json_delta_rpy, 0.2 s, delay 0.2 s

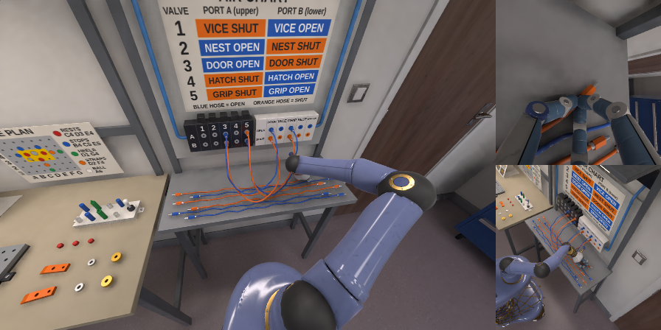R 577 -267 18, 43 -55 -71, -47 -81 35, 1, tips 0 -8 147, 6 3 146, -7 7 148. Base. Head -10 41. Camera 23 136 617, 74 -13 -66, -18 -98 0

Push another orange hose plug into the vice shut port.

{"arm": {"position": {"x": -1.5, "y": 1.5, "z": 9.6}, "grip": 0.00, "thumb": {"thumb_x": 0.0, "thumb_y": 1.0, "thumb_z": -0.9}, "index": {"index_x": -0.4, "index_y": -1.0, "index_z": 0.0}, "middle": {"middle_x": 1.2, "middle_y": -1.2, "middle_z": -1.0}}}
